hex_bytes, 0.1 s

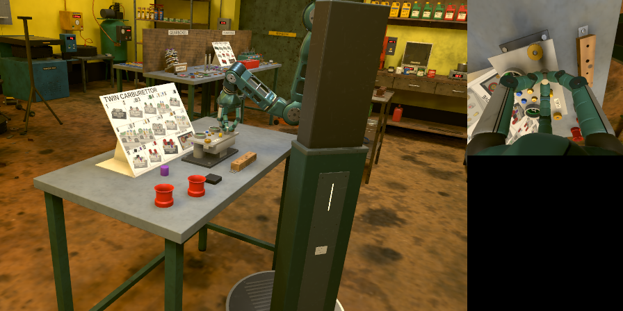R 4 421 1468, 1 100 0, 28 0 -96, 9, tips 0 -13 152, 11 6 153, -11 7 153. Base. Camera 545, 2 35 94, 100 -7 0

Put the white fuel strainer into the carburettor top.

800800800800800800EC88007EC8008068108047F9811803800800800
